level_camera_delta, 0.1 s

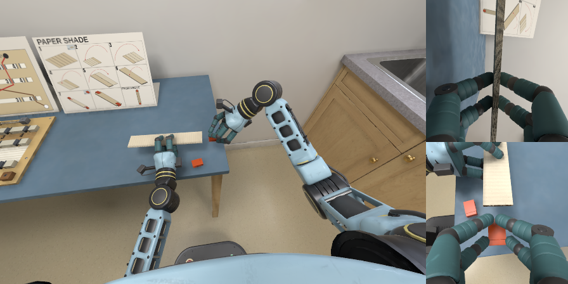R 7 454 365, -64 77 -2, -3 0 100, 1, tips 19 -11 129, 19 5 127, -19 19 131, -19 -18 130. L -165 472 361, -13 0 99, -7 -100 -1, 0, tips 19 6 126, 19 -10 126, -19 -11 126, -19 4 127. Base. Camera 1406, 0 81 59, 100 0 0

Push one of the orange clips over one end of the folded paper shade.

R494500501500500500499t500501499i500499499m500487495r500512496 L500500500t500484491i500526483m500531474r500477485 B500500500
